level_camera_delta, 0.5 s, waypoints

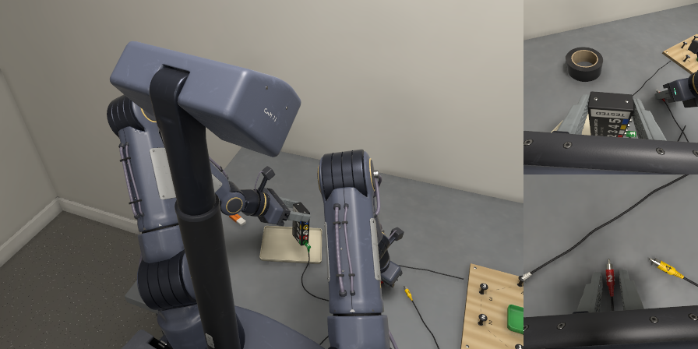R 280 1015 786, 29 92 28, 71 0 -70, 22. L 60 856 897, 80 52 30, 40 -10 -91, 55. Base. Camera 1030, -3 63 78, 100 5 0

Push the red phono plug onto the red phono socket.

R500500500500500500478 L500500500500500500490 B500500500
